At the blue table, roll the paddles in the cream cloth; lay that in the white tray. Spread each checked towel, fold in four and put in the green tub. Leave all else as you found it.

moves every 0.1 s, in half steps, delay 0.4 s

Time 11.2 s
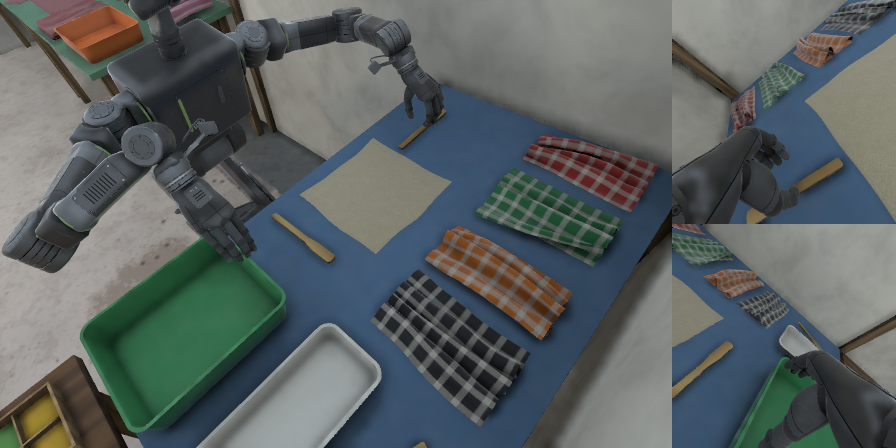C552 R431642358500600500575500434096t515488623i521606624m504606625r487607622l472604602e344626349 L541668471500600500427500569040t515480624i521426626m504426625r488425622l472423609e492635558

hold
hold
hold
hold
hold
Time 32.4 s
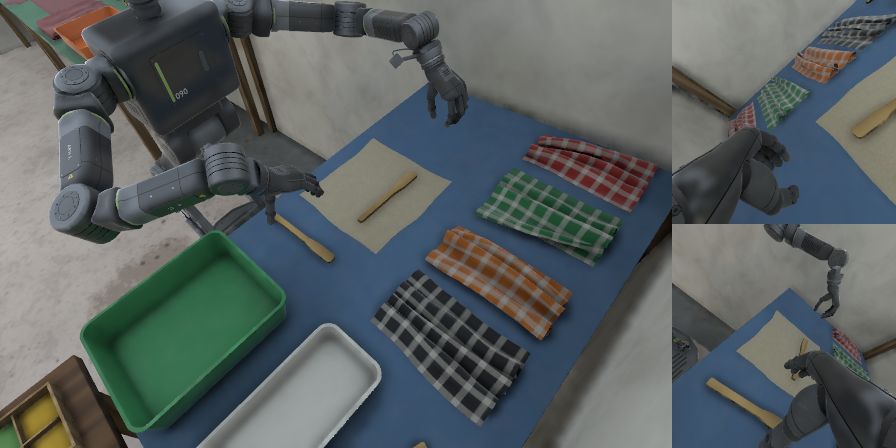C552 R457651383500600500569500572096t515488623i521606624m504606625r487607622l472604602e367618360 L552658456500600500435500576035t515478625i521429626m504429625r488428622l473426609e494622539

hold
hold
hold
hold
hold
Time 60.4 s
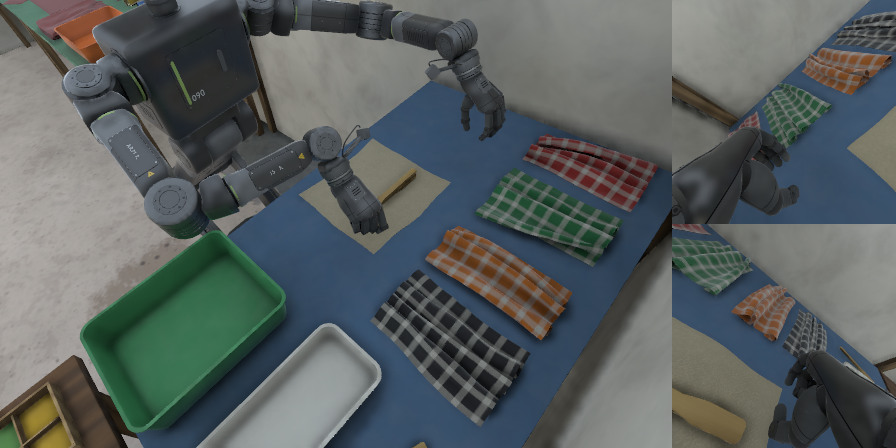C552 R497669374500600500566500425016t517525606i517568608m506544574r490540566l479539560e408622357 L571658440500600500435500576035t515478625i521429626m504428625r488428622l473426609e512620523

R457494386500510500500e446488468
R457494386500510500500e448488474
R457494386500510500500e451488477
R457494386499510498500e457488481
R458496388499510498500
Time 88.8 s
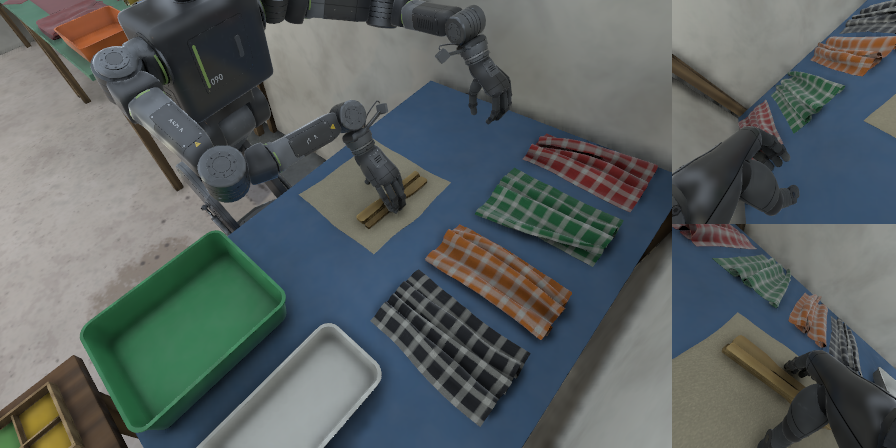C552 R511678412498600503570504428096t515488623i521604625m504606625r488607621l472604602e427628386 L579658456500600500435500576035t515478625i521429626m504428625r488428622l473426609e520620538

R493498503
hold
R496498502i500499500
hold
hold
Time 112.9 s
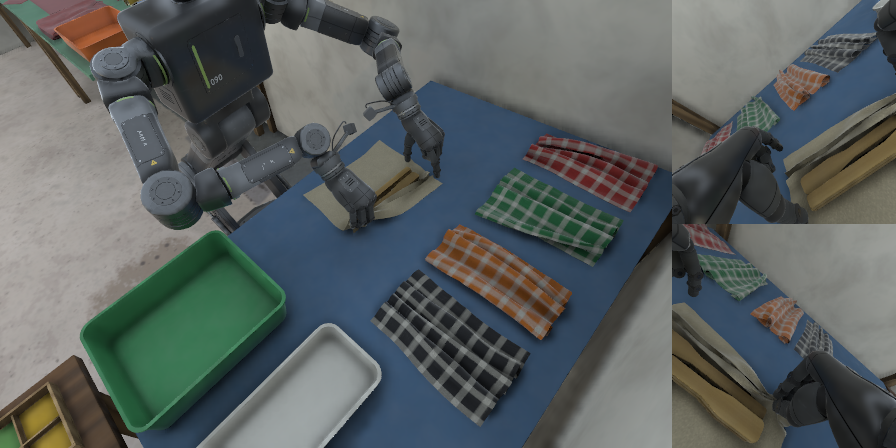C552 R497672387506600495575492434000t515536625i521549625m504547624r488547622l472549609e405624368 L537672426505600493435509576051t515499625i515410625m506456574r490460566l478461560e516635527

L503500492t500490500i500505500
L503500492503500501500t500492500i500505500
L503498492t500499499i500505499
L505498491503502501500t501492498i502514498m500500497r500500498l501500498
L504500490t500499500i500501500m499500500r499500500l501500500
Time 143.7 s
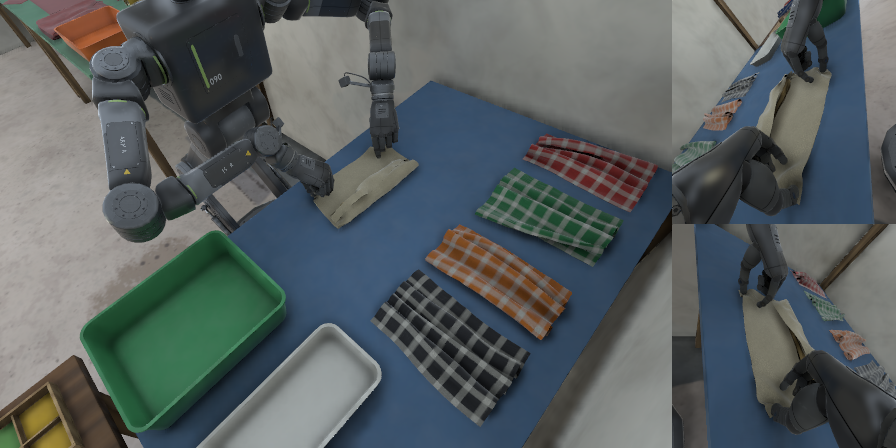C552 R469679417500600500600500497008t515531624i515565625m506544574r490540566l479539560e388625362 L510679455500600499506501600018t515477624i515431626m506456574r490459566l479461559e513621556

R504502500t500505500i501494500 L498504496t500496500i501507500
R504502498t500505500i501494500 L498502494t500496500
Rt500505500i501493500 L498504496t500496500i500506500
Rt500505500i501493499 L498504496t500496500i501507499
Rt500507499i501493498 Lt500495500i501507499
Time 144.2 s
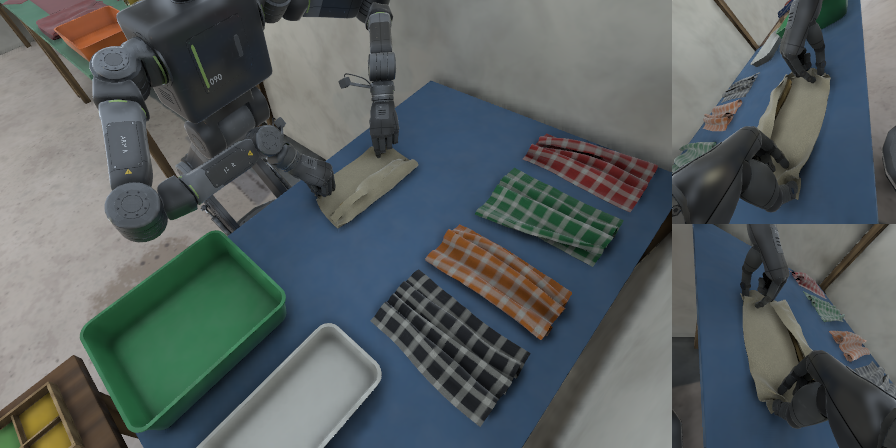C552 R470679417500600500600500497000t515537625i516557626m506544574r490540566l479539560e389625362 L510679453500600499506501600009t515472624i516439626m506456574r490459566l479461559e513622555

Rt500505498i501494498 Lt500495500i501507499
Rt500509497i501489497m500500498r500500498l500501498 Lt500495500i501506499
Rt501510496i502488496m500500497r500500497l501500497 Lt500495500i501506498
Rm500500497r500500497l501500497 Lt500494500
Rm500500497r500500497l500500497 Lt500497499i500502499
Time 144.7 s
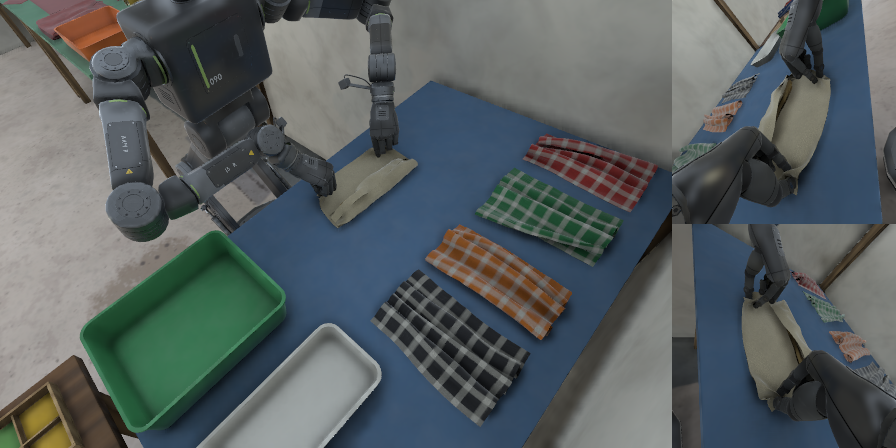C552 R470679417500600500600500497000t515539625i517555626m506544574r490540566l479539560e389625362 L510679452500600499506501600000t515465624i516446626m506456574r490459566l479461559e514622554

Rm500500497r500500497 Lt501493498i501507498m500500499r500500499l500500499
Rm500500497r500500497l500500498 Lt501491497i502510497m500500497r500500497l500500497
Rm500500497r500500497l501501498
Rm500500497r500501498 Lm500500497r500500497l501500497
Rl500501499 Lm500500497r500500497
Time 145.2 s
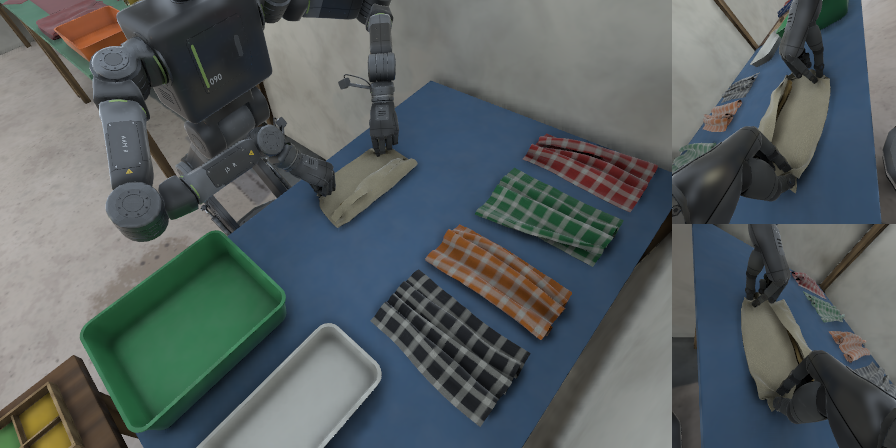C552 R471679417500600500600500497000t515539625i517554626m506544569r490540561l479539555e389625362 L510679453500600500506500600000t515463625i516448626m506456574r490459566l479461559e514622554

Rm500501498r499501499l500501499 Lm500500497l500499498
Rr499501499 Lm500500497r500500497l500500498
Lm500500497l500499498
Rr500501499 Lm500500497r500499498
Lm500499498l500499499
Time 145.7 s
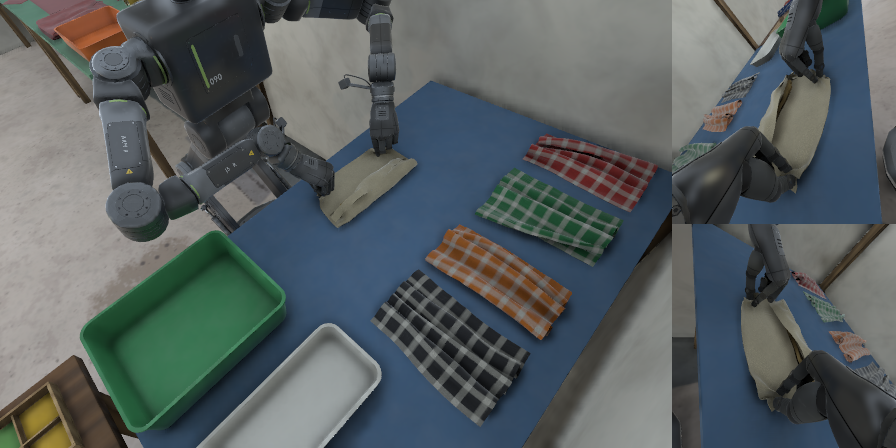C552 R471679417500600500600500497000t515539625i517554626m506544565r490541558l479541553e389625362 L510679452500600500506500600000t515463625i517449626m506456569r490460561l479460555e514622554

Lr500499499l500499499
Lr500499499
R497500499 L498502501
R499498498 L499500498
R499496498501500502500 L499496498503500501500
R500490496503500501500 L501492497
R502486495503500501500 L503486497503500501500
R502482495503500503500 L503482497502500504500
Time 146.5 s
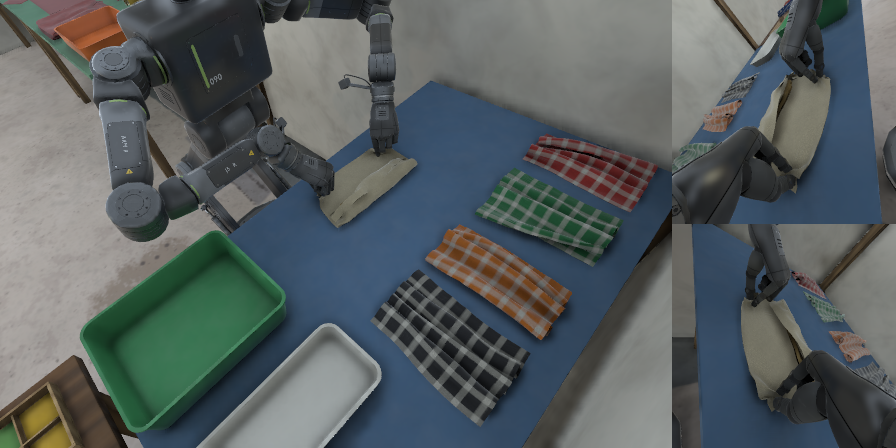C552 R470679417500600500600500497000t515539625i517554626m506545564r490542558l479541552e389625362 L510679452500600500506500600000t515463625i517449626m506455565r490458558l478459552e514622554

R502480495503500503500 L502480495503500503500
R503478492503500503500e506478493 L504478494503500503500
R505480491503500503500 L505478491503500503500
R505480491504500505500 L506478493504500505500
R505480491506500504500 L504480494504500505500
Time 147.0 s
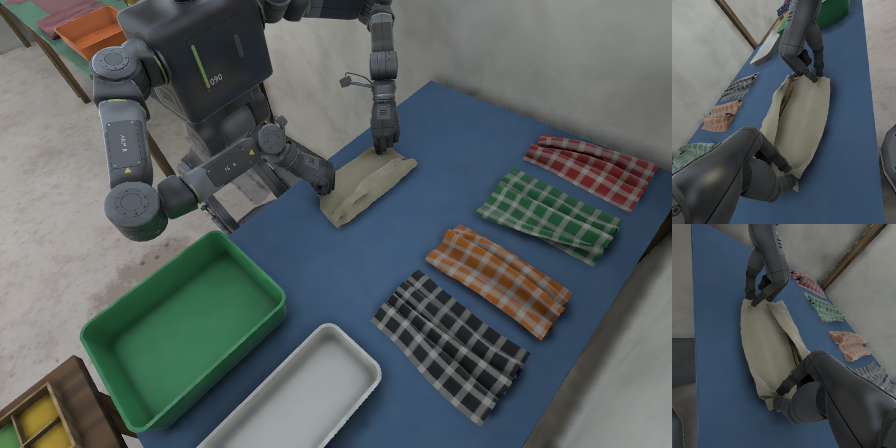C552 R471677417498600502600502497000t515539625i517554626m506545564r490542558l479541552e390623361 L511677452498600502506498600000t515463625i517449626m506455565r490458558l478459552e515622552

R505480491506500504500 L506480493503500503500
R504484490504500505500 L505484491506500504500
R506486489504500505500 L509484490506500504500
R510486487504500505500 L510486487507500506500
R513486484507500506500 L515486485507500506500
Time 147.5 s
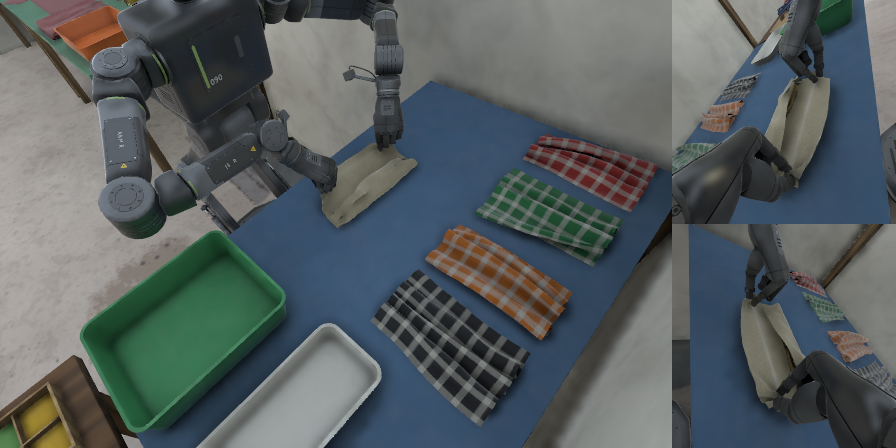C552 R473672415495600506600505497000t515539625i517554626m506545564r490542558l479541552e390619360 L512672450495600505506495600000t515463625i517449626m506455565r490458558l478459552e516621549

R516486481508500508500 L516486481507500506500
R517486478509500507500 L515486479508500508500
R518486480509500507500 L515486479509500507500
R516486481508500508500 L516488481509500507500
R515488483507500506500 L517488482507500506500
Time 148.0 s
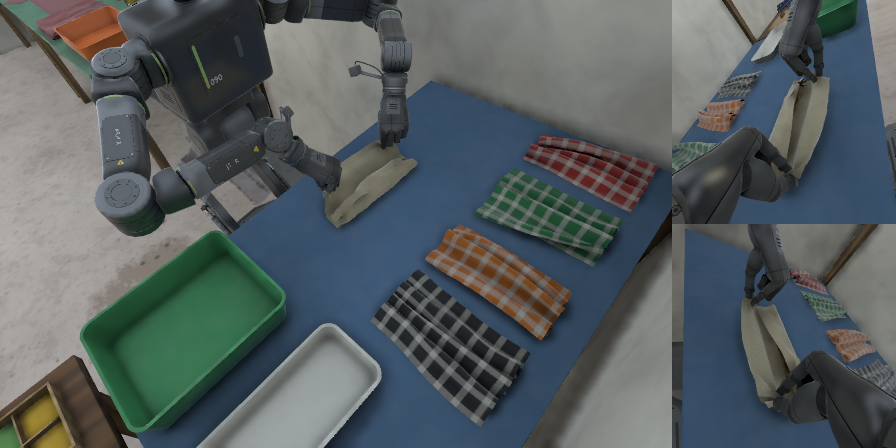C552 R476669411490599511599510498000t515539625i517554626m506545564r490542558l479541552e392616359 L515669447490599511506490599000t515463625i517449626m506455565r490458558l478459552e518621543

R513488484507500506500 L513490484507500506500
R510490487506500504500 L510490487
R507492491503500503500 L504494490503500503500
R502496495e504492500 L505496496
L501496497
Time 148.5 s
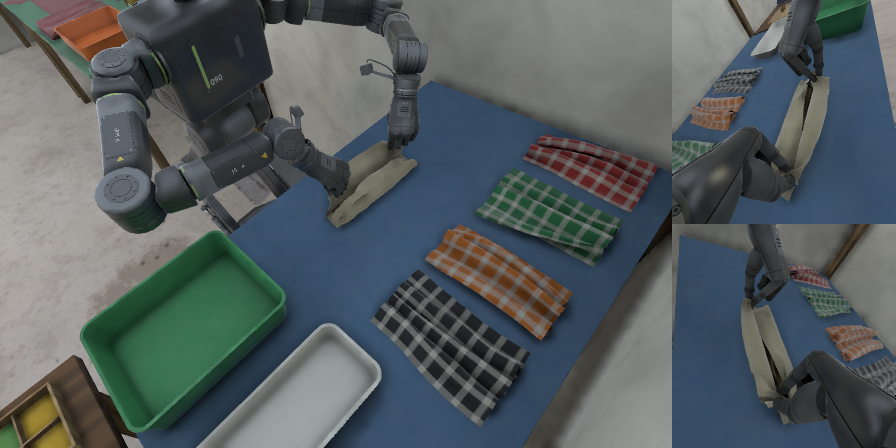C552 R479666407485597517599516499000t515539625i517554626m506545564r490542558l479541552e394614360 L519667443485597517507484599000t515463625i517449626m506455565r490458558l478459552e520622534

hold
hold
hold
hold
hold
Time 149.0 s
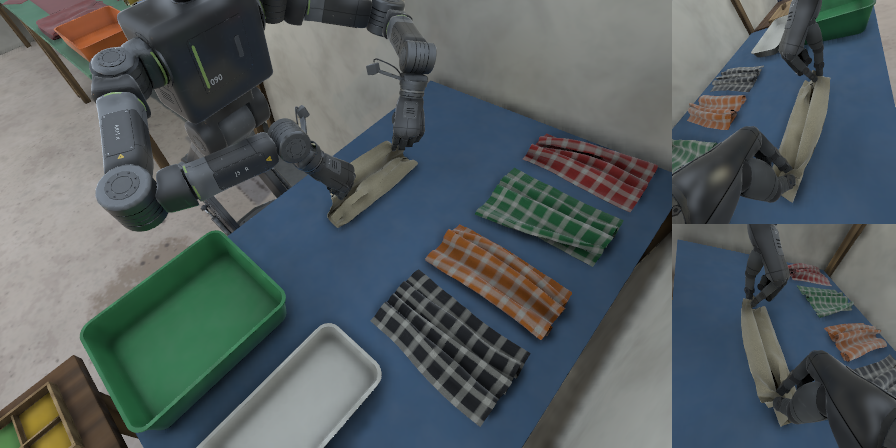C552 R481665405483597519598518499000t515539625i517554626m506545564r490542558l479541552e395612360 L520666441483597519507482598000t515463625i517449626m506455565r490458558l478459552e521622532

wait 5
R501498497503500501500 L499498498503500501500
R502500495503500503500 L503498497503500503500
R507500491507500506500 L507500491507500506500
R510502487508500508500 L511500489508500508500
R513502484511500511500 L513502484511500511500
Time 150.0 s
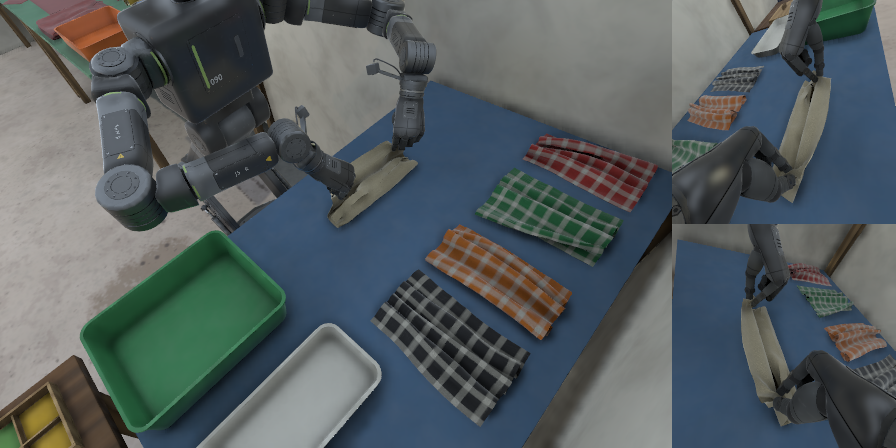C552 R481665405483597520598518499000t515539625i517554626m506545564r490542558l479541552e395612360 L521666441483597519507482598000t515463625i517449626m506455565r490458558l478459552e521622532

R515502483512500512500 L517500482513500510500
R518502480514500512500 L517502478514500512500
R519502477514500512500 L519502479514500512500
R519504477514500512500 L519504479514500514500
R519502477514500512500 L519502479514500512500
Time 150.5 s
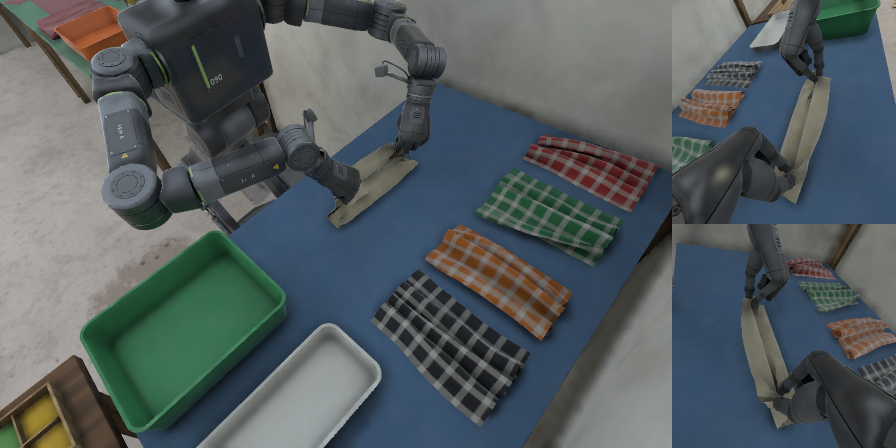C552 R484666402476593527597525501000t515539625i517554626m506545564r490542558l479541552e398613361 L523666438476593526509475596000t515463625i517449626m506455565r490458558l478459552e522622524

R518504480511500511500 L518504480513500510500
R517504482510500509500 L516504481510500509500
R515506483508500508500 L514506481508500508500
R515508483508500508500 L514506481507500506500
R514510481507500506500 L515510483507502506500
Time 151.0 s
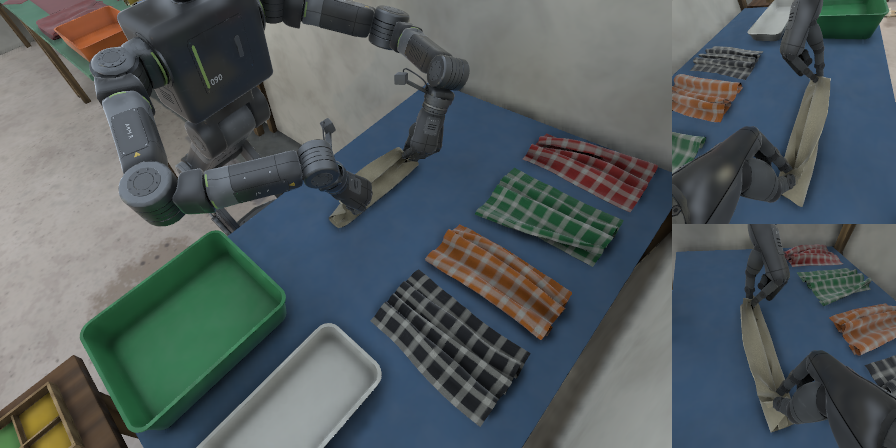C552 R488667397467587537594534504000t515539625i517554626m506545564r490542558l479541552e404615364 L528667433466587537512465593000t515463625i517449626m506455565r490458558l478459552e521621510

R514514481507500506500 L517512482507500506500
R516516481507500506500 L516514481506500504500
R516516481505500507500 L514516481506500504500
R515516483504500505500 L514516481506502504500
R513516484504500505500 L513516484506500504500
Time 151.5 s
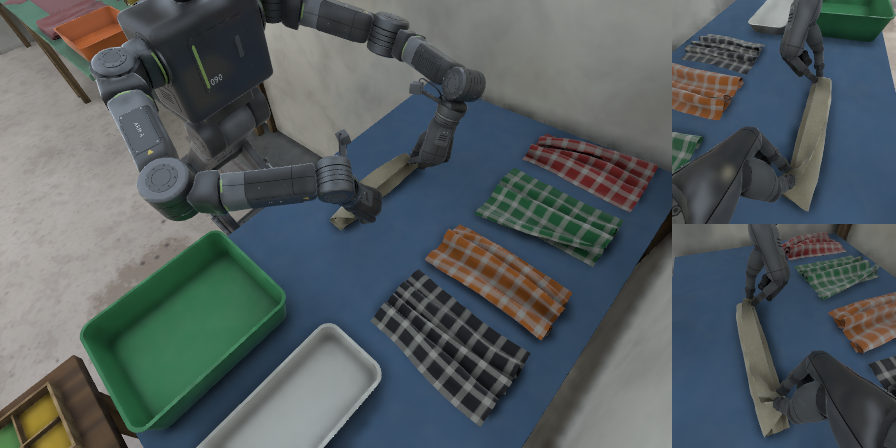C552 R492670393461582543592540507000t515539625i517554626m506545564r490542558l479541552e410616368 L532670429461582542515460591000t515463625i517449626m506455565r490458558l478459552e519620498

R509514485 L511514485505500502500
R508512488503500503500 L508510488503500503500
R505508491 L505506491
R502506495503500501500 L503504497
L498502501502500499500
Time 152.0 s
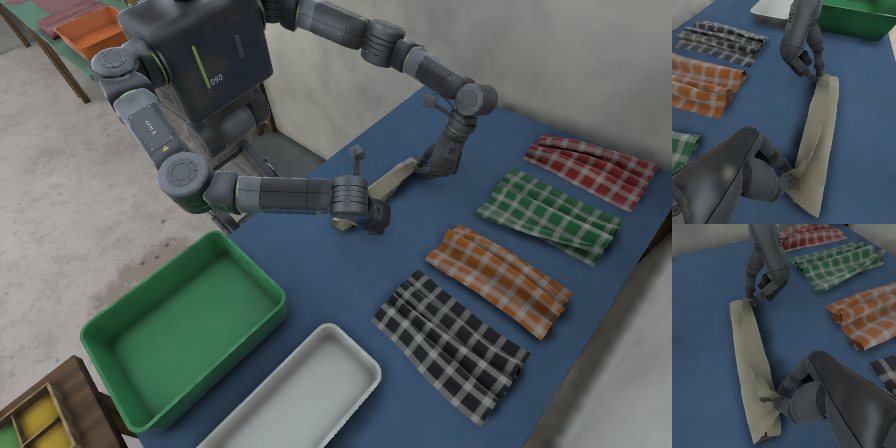C552 R496674389458578547590544509000t515539625i517554626m506545564r490542558l479541552e418618373 L536674424458578546516456588000t515463625i517449626m506455565r490458558l478459552e514617483

hold
hold
R498498501 L497496503
hold
hold
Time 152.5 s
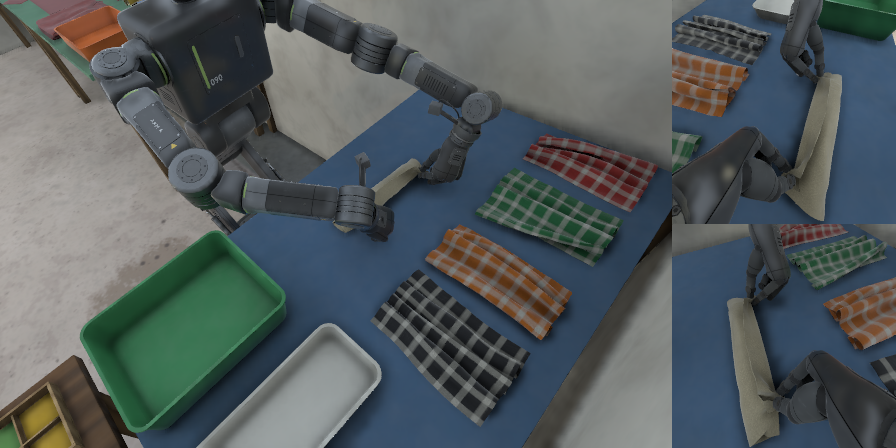C552 R497676387457577548589544510000t515539625i517554626m506545564r490542558l479541552e420618375 L537676423457577547517455588000t515463625i517449626m506455565r490458558l478459552e509614472

hold
hold
hold
R499496503
hold
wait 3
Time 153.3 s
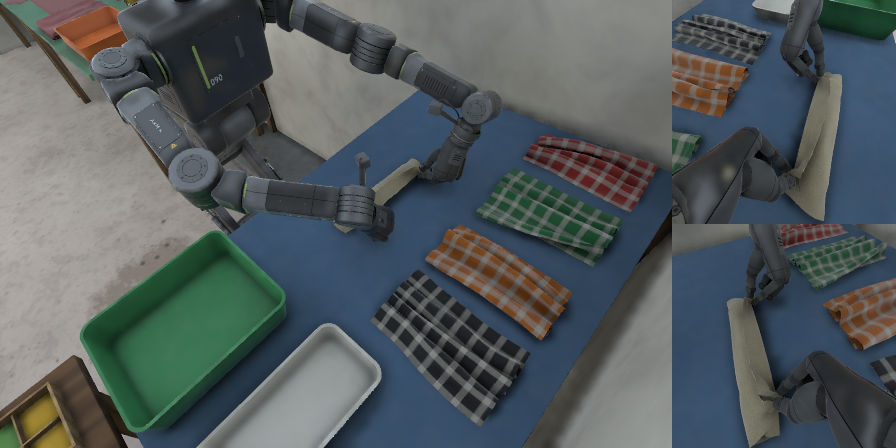C552 R497676387457577548589544509000t515539625i517554626m506545564r490542558l479541552e420618375 L537676423457577547517455588000t515463625i517449626m506455565r490458558l478459552e508613472

R496500502 L494498502
R496502502 L495500504e494498490
R496504502 L495504504e495500493
R496506502 L493506505
R494508502 L493508505
R495508504 L493508505
R495506504 L493506505
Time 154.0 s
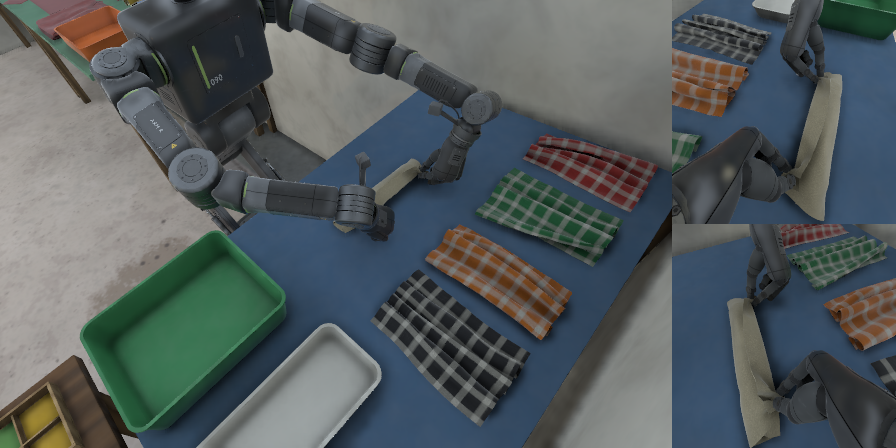C552 R497676388457577548589544509000t515539625i517554626m506545564r490542558l479541552e420618375 L537676423457577547517455588000t515463625i517449626m506455565r490458558l478459552e508613471

R496504502
hold
hold
hold
hold
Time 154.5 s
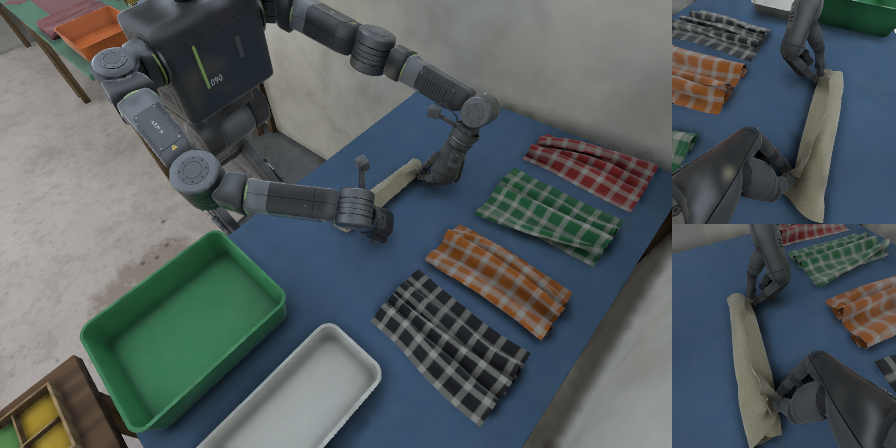C552 R497678388457577548589544509000t515539625i517554626m506545564r490542558l479541552e420620375 L536678423457577548517455588000t515463625i517449626m506455565r490458558l478459552e509615473

hold
Rt500505498i500495498m500499502r500500502l500500501 Lt501495498i500503499m500501502r500500501l501500501
Rt500495499i499505499m500499506r500500504l500500503 Lt500504499i498492500m500501505r500501504l500500503
Rt500488500i498514500m500500506r500497505l501497504 Lt500509499i497482501m500501508r500503505l500501504
Rt500487500i498514499m500501505r500498506l501498505 Lt500511500i498483500m500500506r500501506
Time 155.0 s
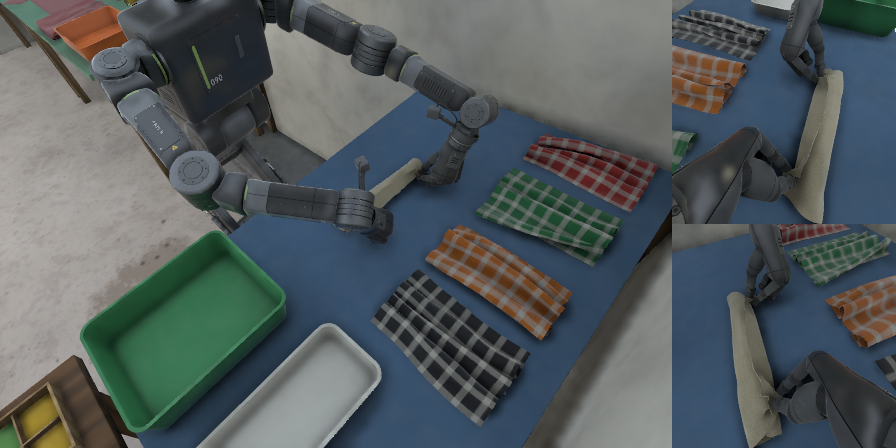C552 R497678388457577548589544509000t515539625i517554626m506545565r490542558l479541552e420620376 L536679423457577547517455588000t515463625i517449626m506455565r490458558l478459552e509615473

Rt500492500i499509500m500500502l500499504 Lt500507500i499490499m500501503l500501502
Ri499505500m500500502 Li499492500m500500502r500500502l500500502
Ri499504501r500500501 Li499493500r500500502l500500502
Ri499505501m500500502
Li499493501l501501502
Ri499505501m500499501 L496500502t500499500
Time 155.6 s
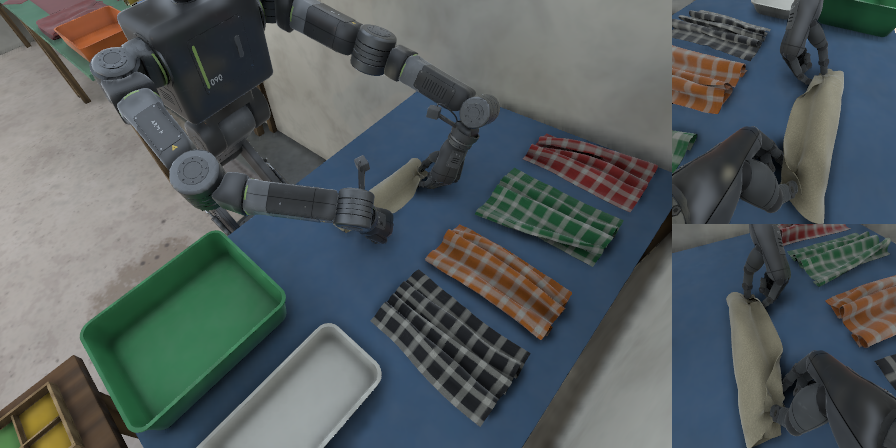C552 R496678388457577548589544509013t515527624i516565625m506544572r490540565l479539559e420620376 L536678423457577547517455588012t515473624i516436625m506457573r490460565l478460557e509615473

Ri499506501 Lt500494499i500500501m500500498r500500498l500501500
Lt500493499i500503500m500500497r500500497l500500497
Ri499506501 Lt500494499m500500497
Ri499507501 Li500502500m500500497r500500497
Lt500499500i500500501m500500497r500500497l500500498
Lt500501501i500499501m500500497l500499498
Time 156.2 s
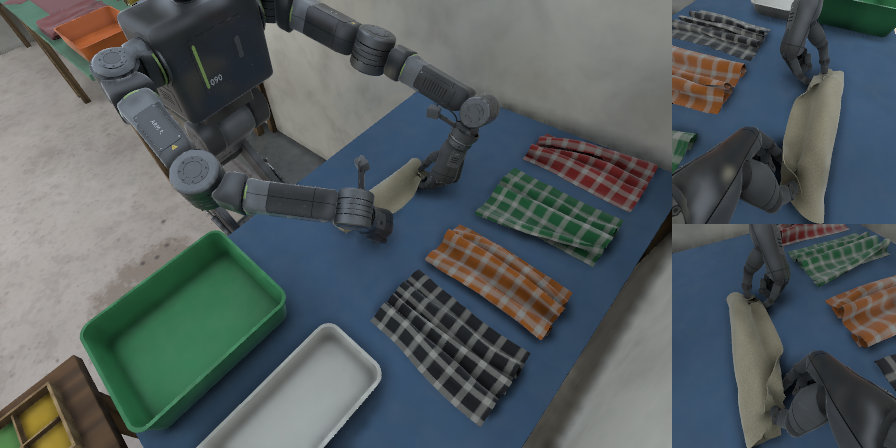C552 R496678388457577548589544510013t515526624i515565625m506543574r490540566l478539559e420620376 L536678423457577547517455588008t515469623i516436624m506456573r491460565l479461558e508615472

Ri499507501 Lr499499499
Lm500500501l500500501
Ri498508501 Lr500499501
Lm500500502r500500502l501501502
Lm500500502
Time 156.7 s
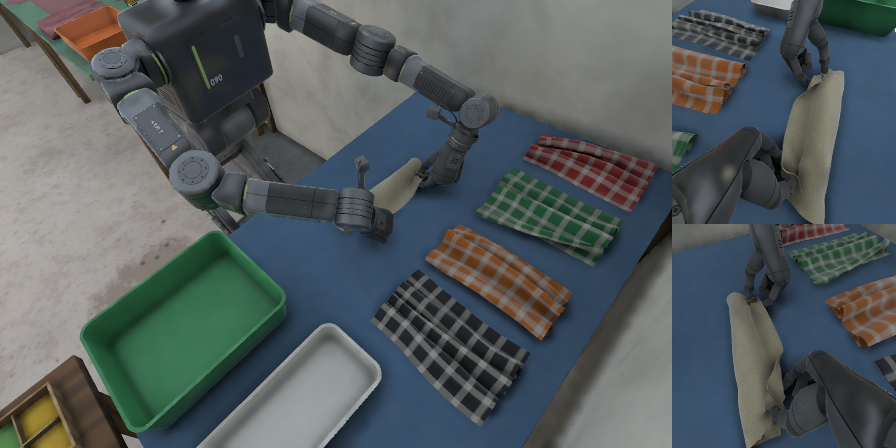C552 R496678388457577548589544510013t515526624i515566625m506543574r490540566l478539559e420620376 L536679423457577547517455588005t515467624i516438625m506456568r490460561l479460555e508615472

Ri498508501 L495498504m500500502r500500502
Li499498500l500500501
Lm500500501r500500501
Ri499509501 L497498503m500500501l500500501
hold
Lr500500501
L499498503497500499500
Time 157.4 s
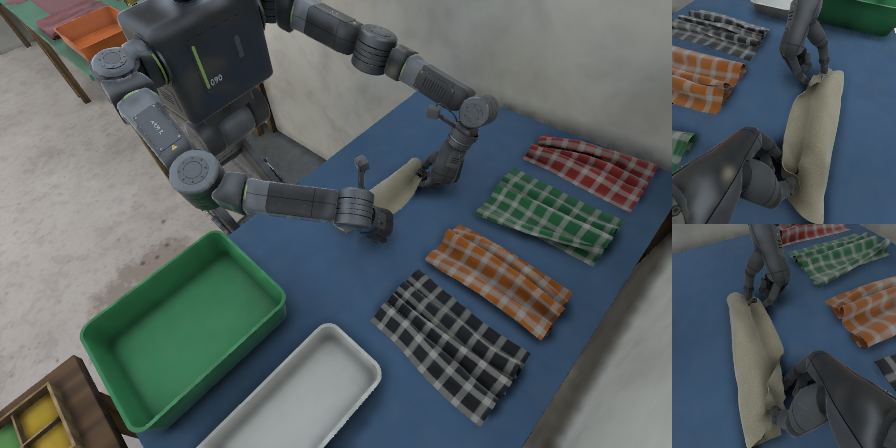C552 R496678388457577548589544510014t515526624i515567625m506543574r490540566l478539559e420620376 L536678424457577547517455588006t515468624i516437624m507457572r490459564l479461558e509616474

R502500499497500497500e502492499 L500498500497500497500
R505500496493500494500 L504496498492500492500m500500501
R509498490489500489500 L506494493488500488500
R510496487486500488500i498507501 L510492494483500485500
R512494486483500485500 L511492489481500484500
R510492487482500483500i499505501 L509490490480500482500
R508490488482500483500i499503500 L508488492482500482500
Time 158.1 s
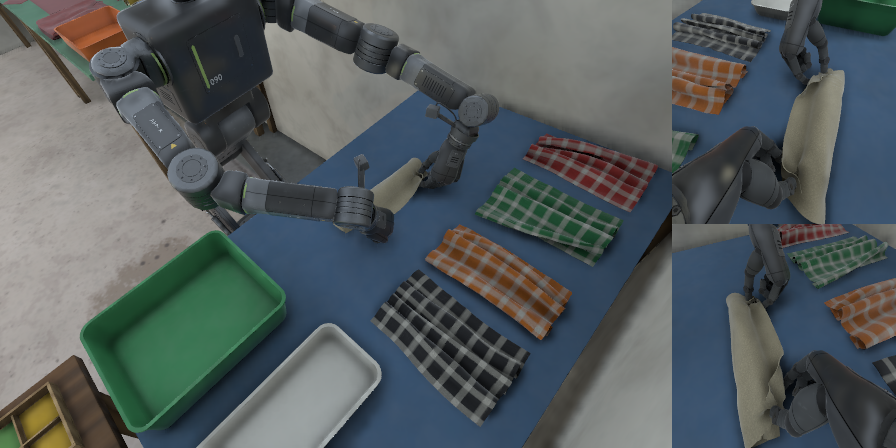C552 R497678387459579546590542509015t515526624i515569625m506543574r490540566l478539559e419618375 L537678423460580545515457589006t515468624i515437625m507457573r490459565l479461558e513617481

R508488492483502485500i499500500 L507486495482500483500
R505482496484504487500i501495499 L507484495483500485500
R504478498485506489500t500501500i501494499 L507480497484500487500
R501472497482508488500t500505499i502491498m500500499r500501499l501500499 L508476499484500487500
R504470498482512488500t499500500i500497500m500501500r500501500l501500500 L510472502486500486500t500505501i500497501m499500501r500500501l500500501
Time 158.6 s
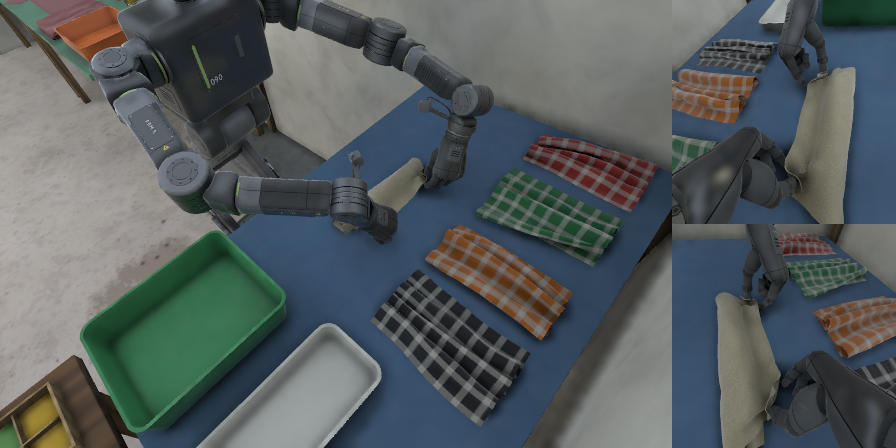C552 R501677384469589534595532504017t515526624i514574626m506543574r490540566l478539559e415617371 L540677420472590532511470595007t515468624i515436625m507457573r490459565l479461558e518620494

R503468501483514490500t500502500i500497500 L508468503486500486500t500506501
R503470503485516491500t500498501i500501501m500500501r500500501l500500501 L507468506486500488500t500505500m500500501
R502472504486516493500t500498500i500501500e494474490 L508470508489500489500
R502478504487518495500t500498500 L506474510492498490500
R501484508490518496500 L507476512492496492500
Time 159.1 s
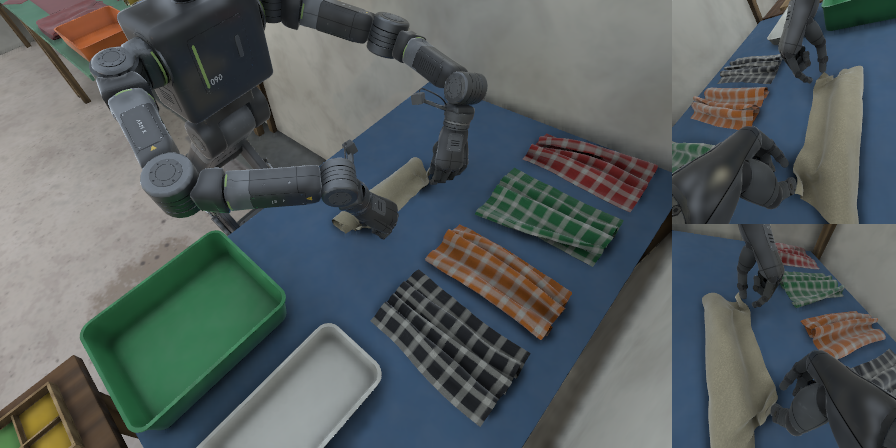C552 R503671382480595523597522493012t515528624i515566625m506544574r490541565l479539559e410612367 L543672419482596520508482598010t515470625i515434625m506457574r490459565l479461559e521620503

R502486514490520496500 L510480520493494494500
R503486523491520495500 L513482525495490493500
R504486531490522496500 L515480531495486493500
R506490534492524497500 L515480537495484493500
R507490538492526497500 L519480542495482493500
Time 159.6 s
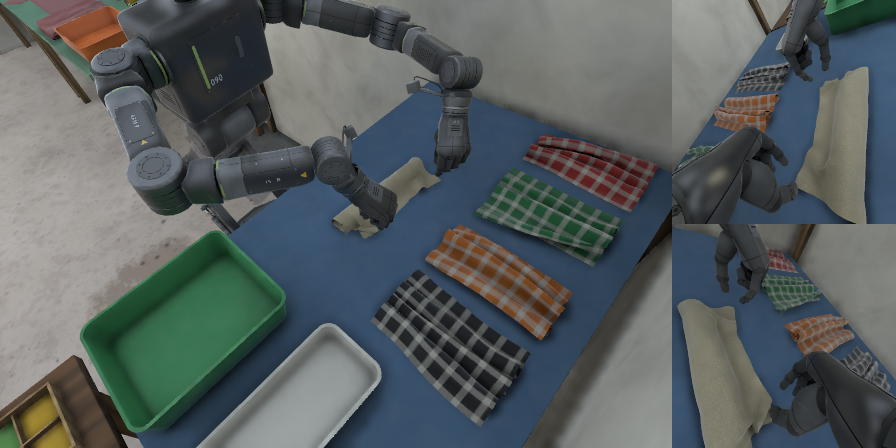C552 R504666383488598515596515477014t515526624i515567625m506543574r490540566l479539560e409608365 L546666421490599511505489599014t515474624i515433626m506457574r490459566l478461559e522619511

R509488542492528497500 L520482544495480493500
R508488544491528495500 L520480544496478495500
R506490547491528495500 L521482545496478495500
R506492547494526496500e540492529 L520482544498478494500
R508492544494526496500 L518484544498478494500
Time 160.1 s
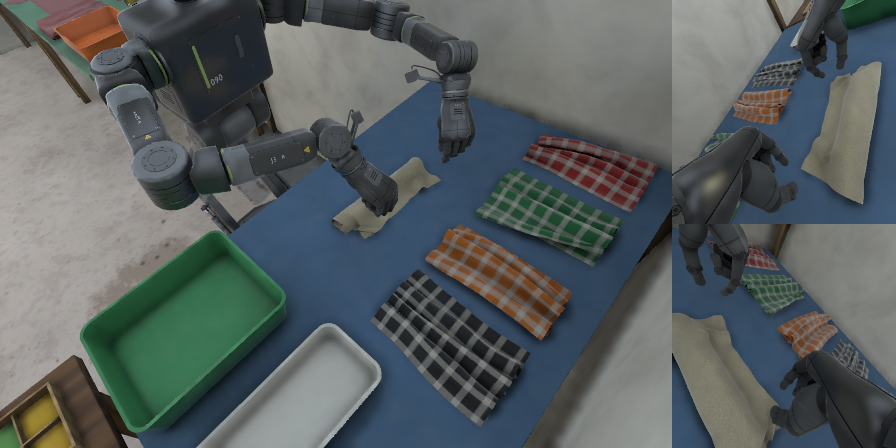C552 R506664391493599509590510457014t515526624i515567625m506543574r490540566l479539560e414606368 L551662429494600506492494599014t515474624i515433626m506457574r490459566l478461559e523618523

R506492541494524496500 L517484541498478494500
R505494539495522498500 L516488539497480497500
R504494535495518498500 L516488533497484497500
R504494531495516498500 L511490528499486498500
R503496523497512499500 L508490520499488498500
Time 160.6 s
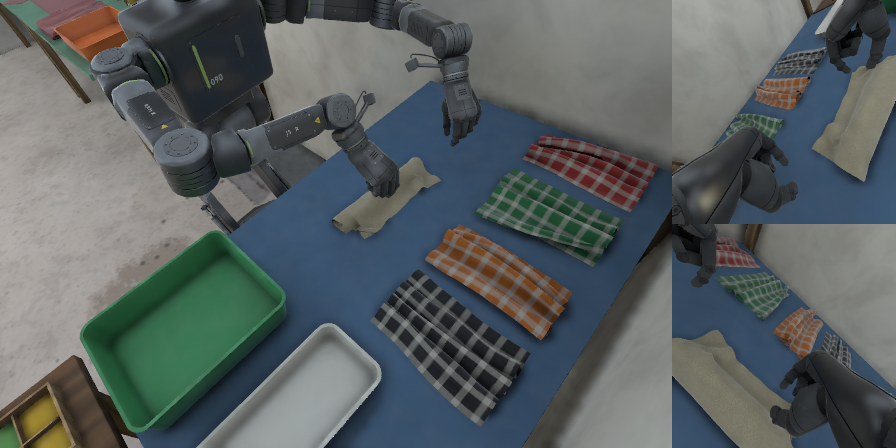C552 R509662402498600504578504437014t515526624i515567625m506543574r490540566l479539560e423605374 L556659440498600502473497596014t515474624i515433626m506457574r490459566l478461559e522616535

R502496514499508498500 L503492514499492498500e498490516
R499498507500504500500 L502496510499496498500
L500496504
hold
hold
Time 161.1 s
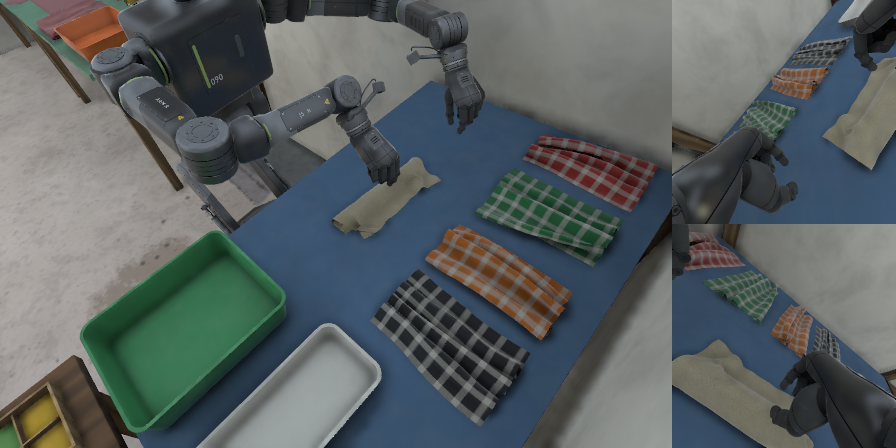C552 R511661409500600501569501427014t515526624i515567625m506543574r490540566l479539560e429605380 L560657447500600500461500592014t515474624i515433626m506457574r490459566l478461559e521614541

hold
hold
L497496497
hold
hold
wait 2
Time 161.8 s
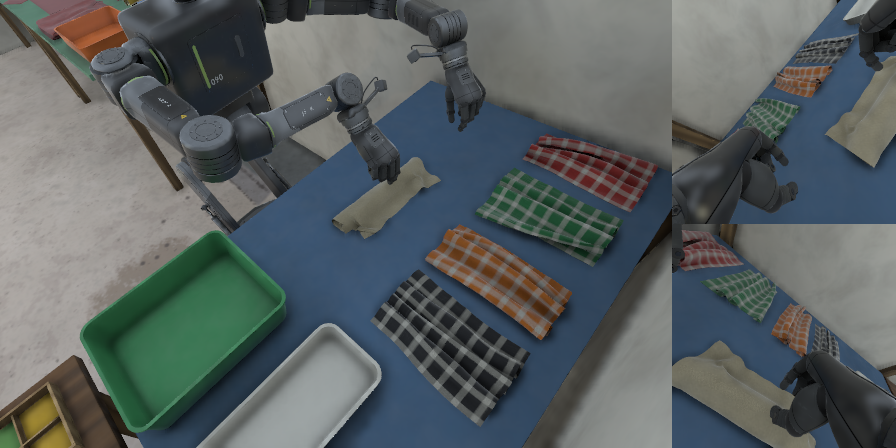C552 R511661410500600501568501427014t515526624i515567625m506543574r490540566l479539560e429605380 L560656447500600500460500592014t515474624i515433626m506457574r490459566l478461559e521614541

Rt500496501i500505501m500500504r500499501
Rt500484502i500513502m499504520r500498513l501498505
Rt500476502i502525502m497525542r498511539l501501526
Rt500468498i504526500m496548543r496547552l497524545
Ri505521497m499556526r496564538l490557538
Rt500487497i504513497r500546514l493556516
Rr501524499l496538496
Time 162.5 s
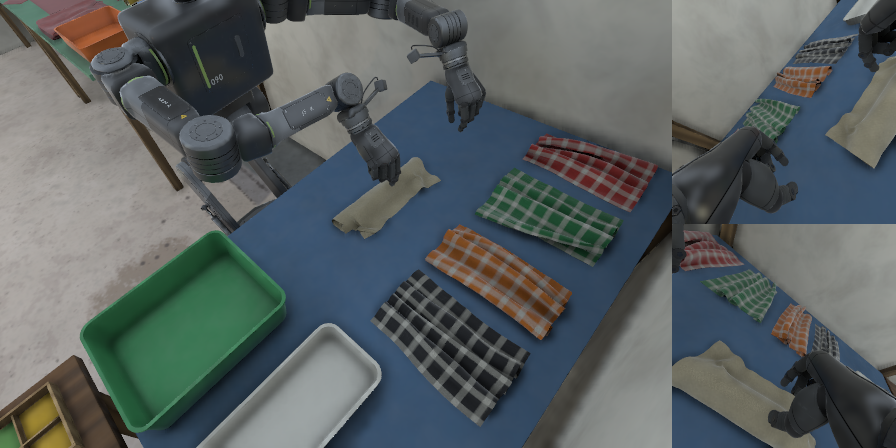C552 R511661410500600501568501427039t515511627i516583628m505549599r490539585l480536570e429605380 L560656447500600500460500592014t515474624i515433626m506457574r490459566l478461559e521614541

Rm500506499r501510498l501514495
Rt500502501i500496501m500497500r500501499l501493503
R497502503t500508501i500490501m500491500r500491500l501491504
R496506506499502498500t500512501i500486501m500488500r500489500l500492503
R494516511t500512501i500489500m500488500r500489500
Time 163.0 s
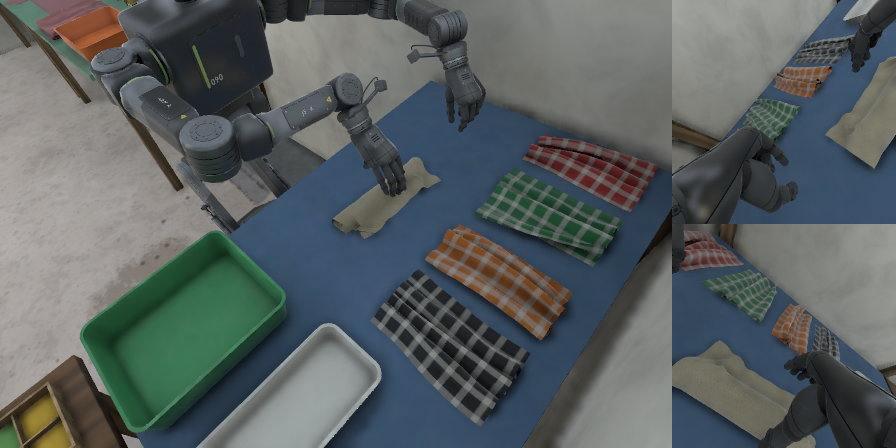C552 R511661410500600501568501427096t515488623i521605624m504605625r487604622l471600605e429605380 L560656447500600500460500592014t515474624i515433626m506457574r490459566l478461559e521614541

R493522514497500499500i500497499m500495500r500496500
R491528515497500499500i500497500m500495500r500496500
R491530515t500503498r500497500
R492530512t500498500i500496500
R494528511499500498500t500498500i500499500e506510510
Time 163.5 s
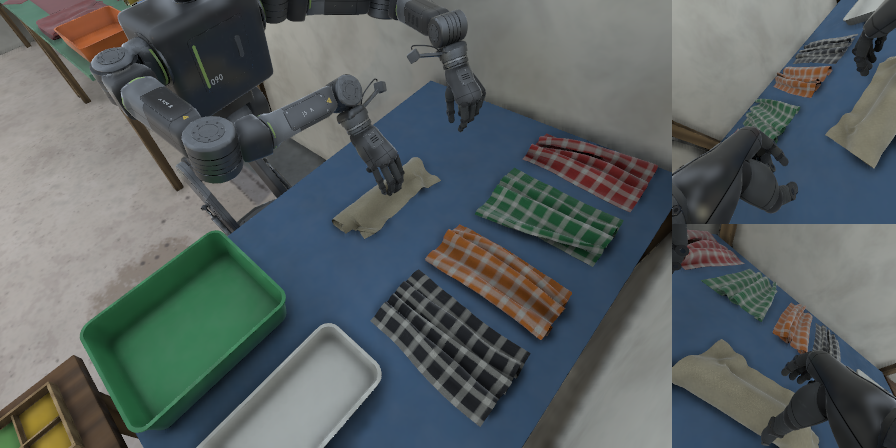C552 R510664412500600500567500426072t515503626i521590625m504591625r488591622l472590609e430607381 L560656447500600500460500592014t515474624i515433626m506457574r490459566l478461559e521614541

R496524506t500499500i500501500
R498522501t500506500i500499500m500499500
R497524499t500508500i500497500m500498500
R497524499t500499500i500500499m500499500
R497522499t500498500i500501500
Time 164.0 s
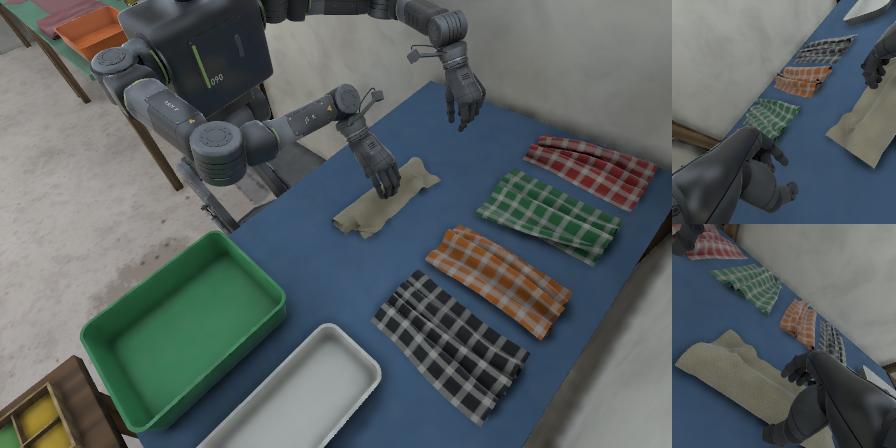C552 R509672414502600499567498426070t515503625i521587626m504588625r488589622l472590609e431611383 L560656447500600500460500592014t515474624i515433626m506457574r490459566l478461559e521614541

R497518499t500498499i500502500m500501500l500499500
R497514499
R498508501l501499501
R497502499l501499501
Rl501500500
